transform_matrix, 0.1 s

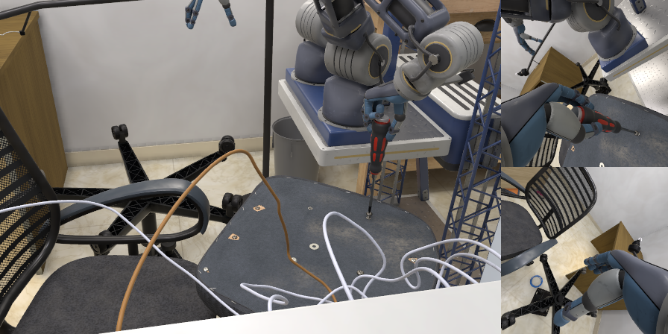R 521 7 952, 0 0 -100, 100 0 0, 81, tips 13 -10 103, 18 89 104, 3 90 105, -11 90 102. L 258 425 858, 2 -4 -100, -44 90 -4, 21, tips 13 -20 104, 20 -52 104, 6 -55 105, -8 -37 47. Camera 650 1224 1289, -16 -84 -51, -98 18 1
right matrix: 0.000 1.000 -0.002 0.521 1.000 0.000 0.000 0.007 0.000 -0.002 -1.000 0.952; gripper: 0.081; thumb: 0.013 -0.010 0.103; index: 0.018 0.089 0.104; middle: 0.003 0.090 0.105; ring: -0.011 0.090 0.102
left matrix: -0.900 -0.436 0.020 0.258 -0.437 0.899 -0.036 0.425 -0.003 -0.041 -0.999 0.858; gripper: 0.021; thumb: 0.013 -0.020 0.104; index: 0.020 -0.052 0.104; middle: 0.006 -0.055 0.105; ring: -0.008 -0.037 0.047

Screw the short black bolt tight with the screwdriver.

right matrix: -0.001 1.000 0.000 0.521 1.000 0.001 0.000 0.008 0.000 0.000 -1.000 0.952
left matrix: -0.575 -0.817 0.043 0.261 -0.818 0.575 -0.022 0.425 -0.007 -0.047 -0.999 0.858; gripper: 0.005; thumb: 0.013 -0.043 0.097; index: 0.019 -0.049 0.104; middle: 0.005 -0.039 0.097; ring: -0.008 -0.036 0.047
